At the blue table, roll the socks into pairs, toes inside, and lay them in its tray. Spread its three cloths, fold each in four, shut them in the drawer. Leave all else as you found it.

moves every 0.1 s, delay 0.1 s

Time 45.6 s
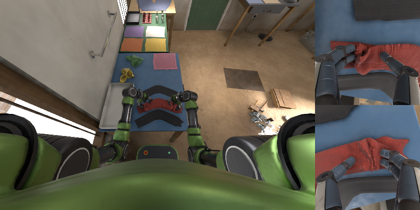C564 R531700345495600503586506450053t500464645i512534647m488535646e553657249 L472700349505600502593494537053t500536645i512466646m488465647e444656256 E500563

R499502499498500496500 L501503499498500504500
R499502499498499497500 L501502499498500504500
R500502499499500498500m500501501
hold
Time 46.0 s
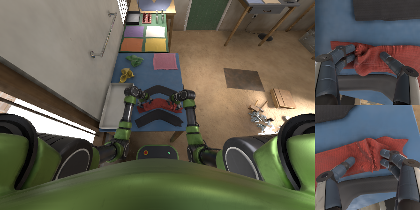C563 R533696352500600500586500450054t500464645i512535647m488535646e554652258 L475696356500600500593500537053t500536645i512466646m488465647e446651265 E500563

R500501499
hold
Rt500500501m500501500
Lm500501500
Rt500499501i500502500m500502500 Lt500501500i500498500m500499500
Rt500498500i500503500 L499501499t500502500
R501501498t500496500i500504500m500504500 L498501499t500504500i500497500m500497499
R502501498i500504500 L497501498m500496499
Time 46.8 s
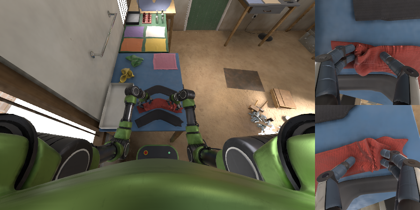C563 R533696352501600500586499449054t500464646i512536647m488536647e554652258 L475696357499600499593501537054t500536645i512465646m488465647e446651266 E500563

R502501498t500494500i500505500m500505500 L497501498t500506500i500497500m500494500
R502501498m500505500 L497501498i500497500m500496500
R502501498t500493500i500505500m500506500 Lt500506501i500496501m500497501
R502501498 L498501498t500505500i500497500
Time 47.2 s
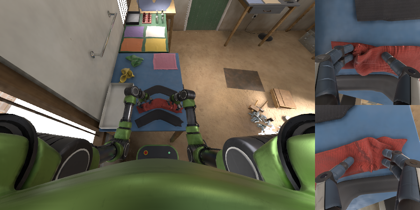C564 R531701345501600500586499450062t500461645i512540647m488539647e552656251 L471701349499600499593501537062t500540645i512462646m488461646e444656258 E500563

R502501498t500493500i500505500m500505500 L497501498t500506500i500497500m500497500
Rm500501500 L497501498t500506500m500497500
R502501499t500494500i500503500 L497501498t500506500i500496500m500495500
R502501499i500501500 Li500497500m500495500
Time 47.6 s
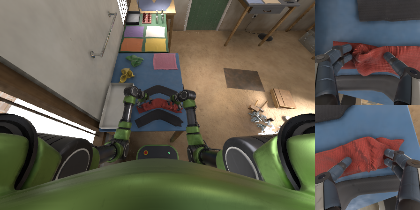C564 R532701344501600500587499450072t500455645i512544647m488544647e552656250 L471701349499600499593501538070t500545645i512458647m488458646e444656257 E500563

R502501498t500495500m500501500 L498501498t500505500i500496500m500494500
L498500498m500494500
R501500498t500496500i500501500m500503500 L497500498t500505500i500497500m500494500
R501500498
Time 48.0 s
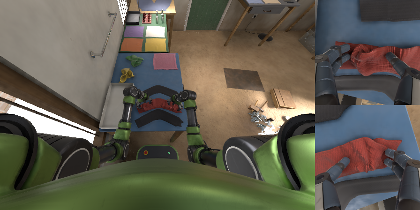C563 R535696351501600500586499449076t500451645i512545647m488544647e554652257 L472696356499600499593501537079t500550645i512455647m488453647e446651265 E500563

R502500498t500496500i500503500m500503500 L498500498t500504500i500496500m500499500
L498500498i500497500
R501500498t500496500i500504500m500503500 L498500498t500504500i500496500m500499500
R501500498 L498500498
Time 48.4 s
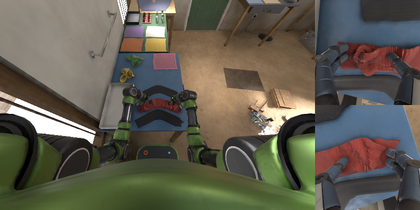C564 R533701344501600500586499450082t500448645i512547647m488547647e553657249 L469701348499600499593501538086t500553645i512451647m488450647e444656256 E500563

R502500498t500497501i500503500m500504500 L497500498t500503500i500497500m500498500
Lm500498500
R502500498t500497500i500503500m500503500 L497500499t500503500i500496500m500497500
R502501498t500498500 L498500499i500497500
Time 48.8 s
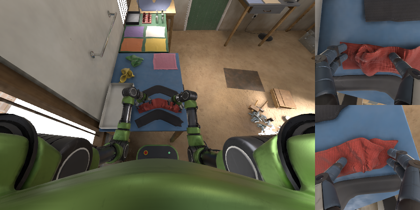C564 R534701343501600500586499450088t500445646i512550647m488550647e553657249 L468701347499600499593501538091t500557645i512449647m488448647e444656256 E500563

L498500498m500498500
Rt500501500 Lt500500501
R501500499t500501500 L499500499
Rt500502500 Lt500498501
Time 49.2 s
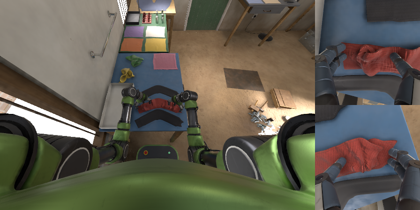C564 R534701343501600500587499450091t500444646i512552647m488552647e553657249 L468701347499600499593501538096t500559646i512446647m488446647e444656256 E500563

Lt500497500
Rt500503500
Lt500496500
Lt500497500
Rt500502500
Rt500502500 Lt500498500
Rt500502500 Lt500498500
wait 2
R500499499501499501500 L500497499
R500498498501499502500t500502501 L500494499
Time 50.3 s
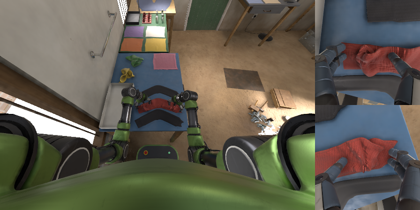C564 R534701343501600500587499450088t500447645i512552647m488552647e553657249 L468701347499600499593501538092t500555645i512446647m488446647e444656256 E500563

R500496498502499503500 L500492499
R501495498502498504500 L500491499t500501500
R501495498503498505500t500500499 L500490499
R501496498503498505500t500501500i500499500m500499500 L500489500
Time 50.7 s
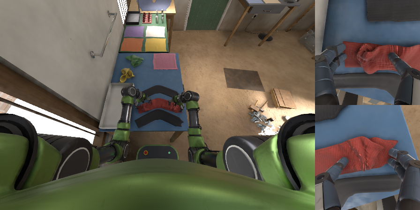C564 R534700342497600502587504452087t500448646i512552647m488552647e553657247 L468698347499600499593501538092t500555646i512446647m488446647e444656256 E500563

R501496497503499505500t500499500 L500489500
R501497497503498505500t500501500i500499500m500501500 L500489500t500499500i500501500m500501500
R502497497503498505500t500504500i500497500m500498500 L500489499
R503497498503497506500t500501500i500498500m500499500 L499489499501499499500
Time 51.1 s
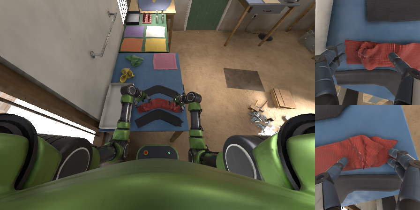C564 R535699342491599505588511454086t500449646i512551647m488551647e553657245 L468695347499600499593501538092t500555646i512446647m488446647e444656256 E500563

R504497498503497506500t500505500i500495500m500496500 L498489499501498498500t500495500i500504500m500504500
R506497497503498506500t500504500i500495500m500490500 L497489499501497498500t500496500i500504500
R507498497503498506500t500504500i500495500 L496489499501497498500t500496500
R507498497503498506500t500505500i500490500m500491500 L495489499501498498500
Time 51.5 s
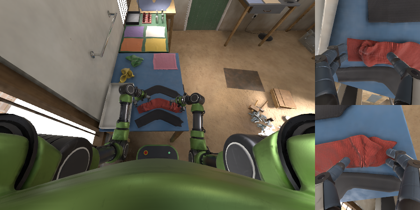C564 R536698341483598508588519457075t500453646i512546647m488545647e553657244 L467691347501600500592499540084t500551645i512449647m488450647e444656256 E500563

R507499496502497506500t500505500i500495500 L494490499501498498500t500497500i500502500m500502500
R507499496502497505500t500510500i500490500m500495500 L493490499501498498500t500493500i500505500m500505500
R507499497503497505500t500510500i500495500m500495500 L493491498501497498500t500497500
R507499497503497505500t500509500i500489500m500489500 L492491498501497497500t500496500
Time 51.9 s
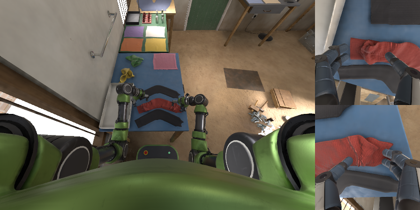C564 R538697340476597511588526460060t500461646i512538647m488538647e553657243 L465687347503600502591496542077t500546646i512453647m488453647e443656256 E500563

R507500497502497505500t500502500i500498500m500497500 L492491498t500499500
R507501497502498505500t500506499i500494499m500494499 L491492499501498498500t500498500i500502500m500502500
R507501497502498505500t500506500i500495500m500495500 L492493499501498498500t500494500i500505500m500505500
R506501497502498504500t500512500i500488500m500489500 L492493499501498498500t500498500i500504500m500504500
